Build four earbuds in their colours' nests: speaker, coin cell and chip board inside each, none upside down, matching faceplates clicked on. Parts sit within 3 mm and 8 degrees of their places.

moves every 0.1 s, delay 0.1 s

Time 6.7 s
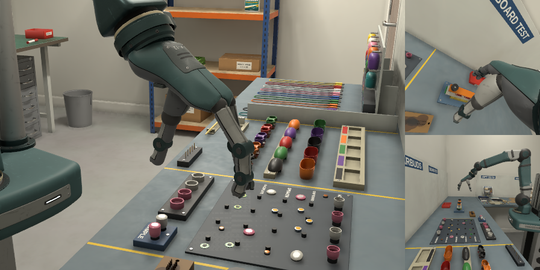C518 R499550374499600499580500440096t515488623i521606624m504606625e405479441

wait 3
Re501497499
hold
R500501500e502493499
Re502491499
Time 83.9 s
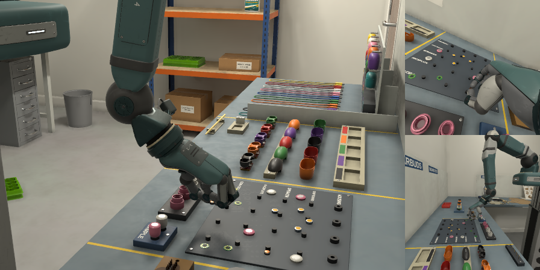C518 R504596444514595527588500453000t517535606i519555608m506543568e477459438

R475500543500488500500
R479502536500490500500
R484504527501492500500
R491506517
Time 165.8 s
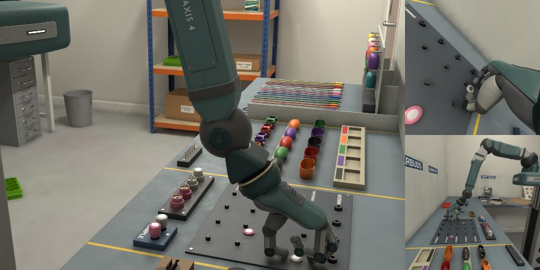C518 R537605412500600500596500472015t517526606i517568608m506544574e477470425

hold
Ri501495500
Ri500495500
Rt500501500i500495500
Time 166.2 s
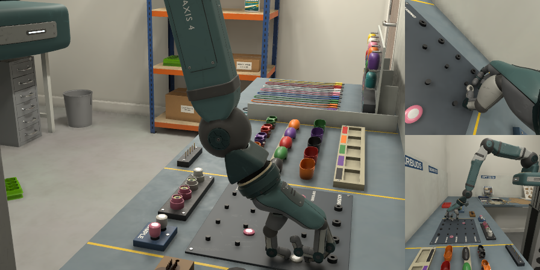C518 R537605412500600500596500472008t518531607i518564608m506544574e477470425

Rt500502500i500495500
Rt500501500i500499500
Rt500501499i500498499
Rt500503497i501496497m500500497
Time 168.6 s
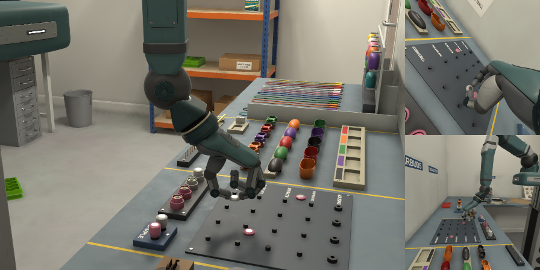C518 R513594446500600499600499496006t518532607i518560609m506545563e475454442

R471501545501489501500
R472501543500489501500
R474501540500489500500
R479502533500491500500
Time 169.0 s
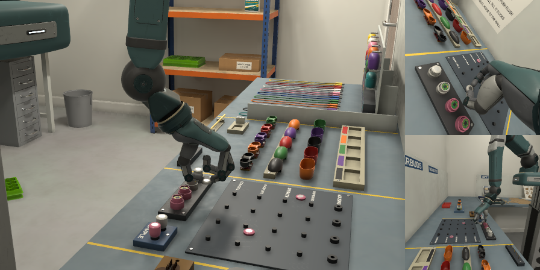C518 R502594463500600500599500512006t518532607i518560609m506545563e475454455

R485503525501493500500
R491505515501496500500
R495506508
hold
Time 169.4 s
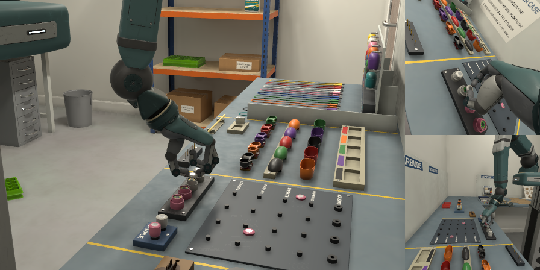C518 R496596472500600500598500520006t518532607i518560609m506545563e474455463

hold
hold
R500501500
R500503500
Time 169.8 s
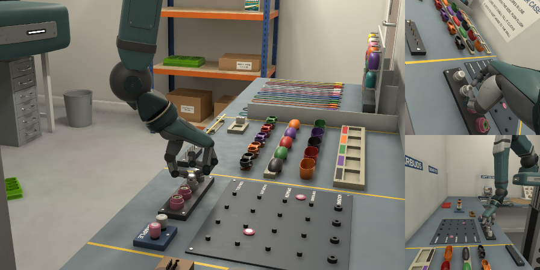C518 R496597473500600500598500520006t518532607i518560609m506545563e475456464

R500505500
R500506500
R499508499
R499510499
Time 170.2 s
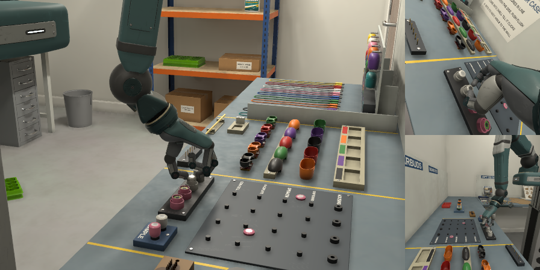C518 R496598473501600501598499520006t518532607i518560608m506545563e475457464

hold
hold
R500503500t501517492i503483491
R501499500499499501500t501512495i502488494
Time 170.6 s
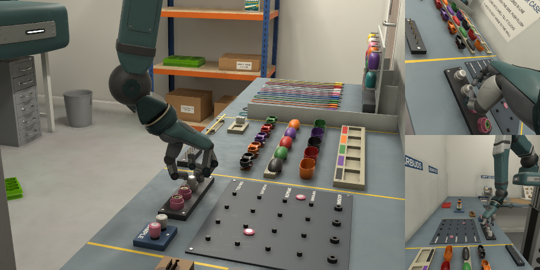C518 R496598473501600501598499520006t518532606i518560608m506545563e475458464

R501499500t500504498i500496498
Rt500499499i499501499
Rt500496500i500504500
Rt500494500i500505500
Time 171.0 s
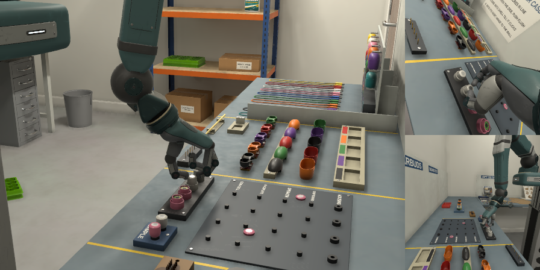C518 R496598473500600500598500521006t518531606i518561608m506545563e475457464

Ri499507500m500499505
Rt499498500i499504500m500498507
Rm500498507
Rm500500506
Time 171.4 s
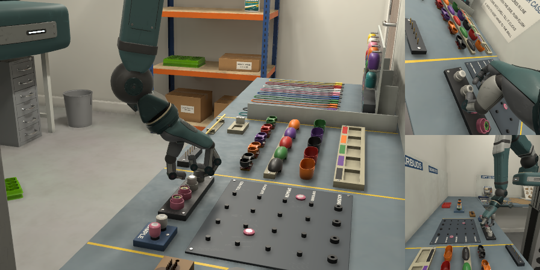C518 R496598473500600500598500521014t517526606i517567608m506543569e475457464

Rm500501504
Rm500501503
hold
hold
R502495500
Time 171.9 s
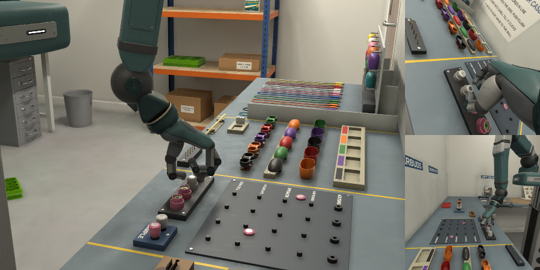C518 R496598473500600500598500521014t517526606i517567608m506544574e475457464

R506491499500501500500
R518492497501503500500
R532496495501505500500
R544498493502507500500
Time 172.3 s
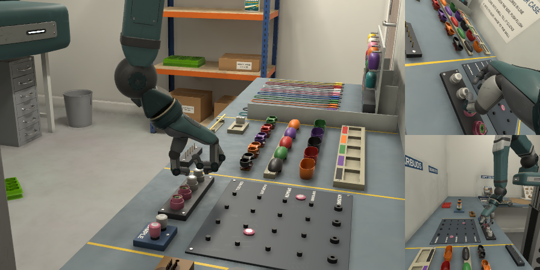C518 R499595472500600500598500519014t517526606i517567608m506544574e474454463

R551499491503508500500
R554499490504509500500
R554500490504510500500
R554500490504509500500
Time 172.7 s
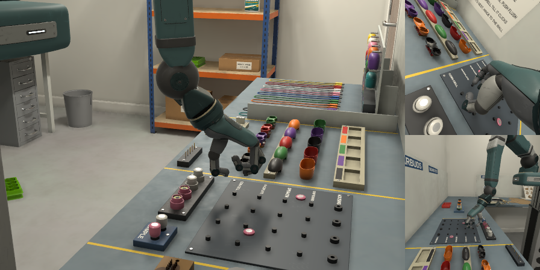C518 R523595469500600505600500506014t517526606i517567608m506544574e476457458

R553500490504508500500
R546505491503506500500
R538510493502504499500
R523513495501502499500
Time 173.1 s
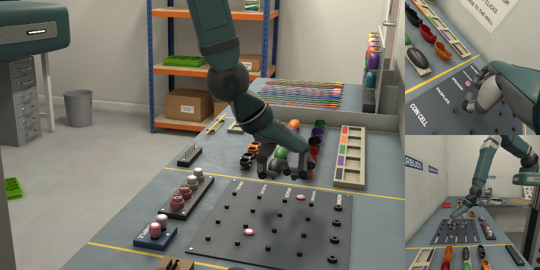C518 R542596466500600510600501496014t517526606i517568608m506544574e478462455

R510514497
R502509499
hold
hold
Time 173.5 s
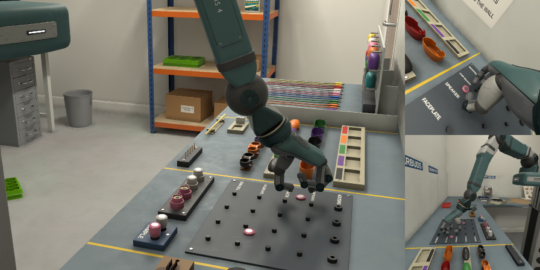C518 R548601465500599510600500494014t517526606i517568608m506544574e480470454

hold
R502503502
R503507504
R502509504500499500500
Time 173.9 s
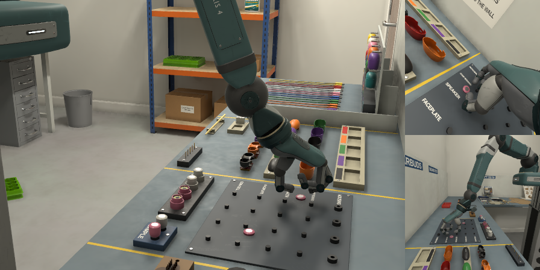C518 R549601465501599511600500494014t517526606i517568608m506544574e480470454

R500508502
R501505501
R500503500
R499502500
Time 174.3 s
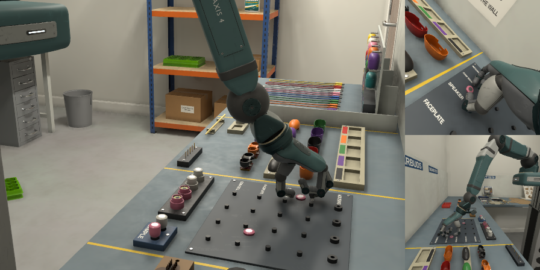C518 R549604466501599510600500495014t517526606i517568608m506544574e481473455

hold
R500500500
Rt501505500i501495500
hold
Ri501495500
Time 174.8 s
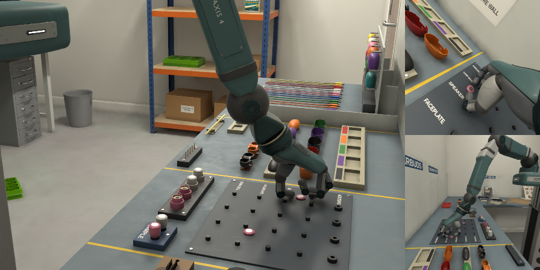C518 R549605466501599510600500495013t517527607i517566608m506544574e481474455

Rt500502500i500495500
Ri500495500
Rt500502500i501495500
Rt500499499i500498499
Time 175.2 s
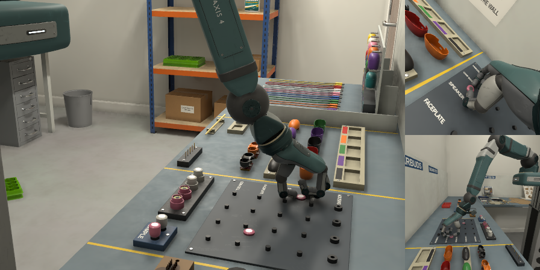C518 R549605466501599510600500495006t518531607i518560608m506544574e481474455

Rt500502498i500497497m500500498
Rt501505497i501495496m500500497
Rm500500497
Rt500506497i501493497m500500497
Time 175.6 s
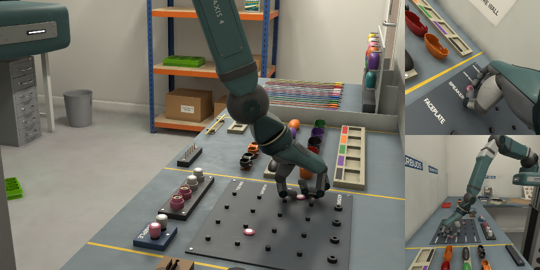C518 R549605466501599510600500495006t518531606i518560608m506544572e481474455

Rm500500497
Rm500500497
Rm500500497
hold
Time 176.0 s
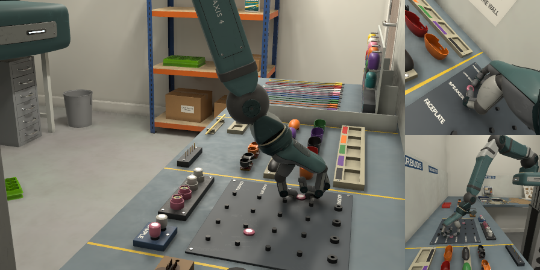C518 R549605466501599510600500495005t518532607i518560608m506544569e481474455

R500497500t500509495i502489494m500500497
R500491500t501515492i504483490
R496483499t501517491i504482489m500501498
R488476499t501518490i504481488m500501498
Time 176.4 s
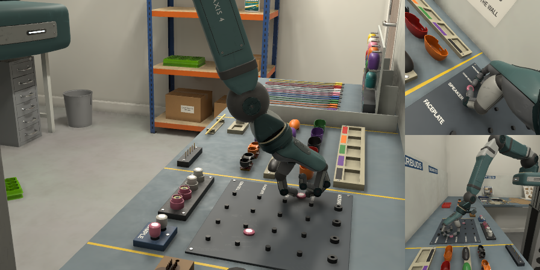C518 R549603466501599510600500495005t518532607i518560608m506544565e481472455

R475477498
R459486498
R449495498
R445499497
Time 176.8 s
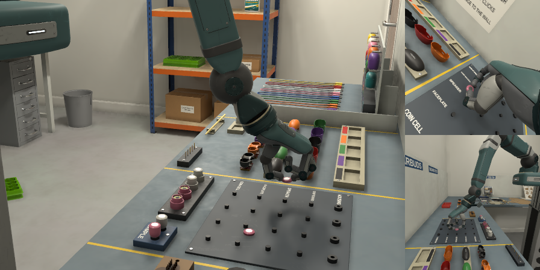C518 R539595465501599511600500495006t519531607i518560609m506545563e478461455

R445500497500499500500
R444501497
R446501498500499501500
R447501498
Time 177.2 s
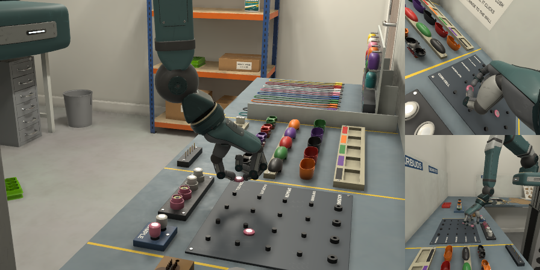C518 R515594464502599511600499496006t519531607i518560609m506545563e476455455

R453501497
R463502498
R476505499
R487507500
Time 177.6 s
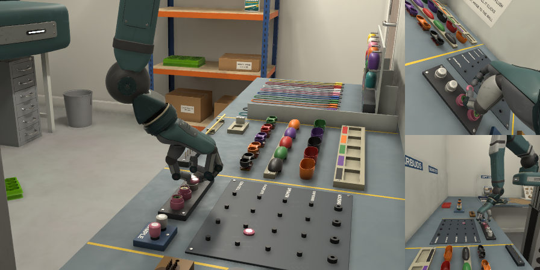C518 R494595463501599511600500496006t519531607i518560609m506545563e476456456

R494506500
hold
hold
hold
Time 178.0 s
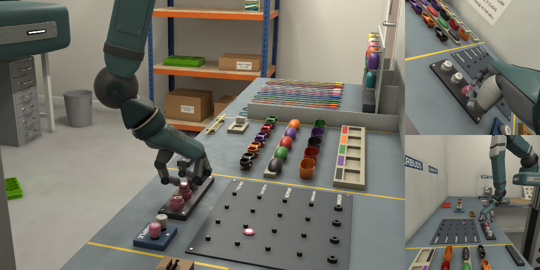C518 R492597463500599511600500496006t519531607i518560609m506545563e477458456

R501501500
R501503500
R501504499
R500506499
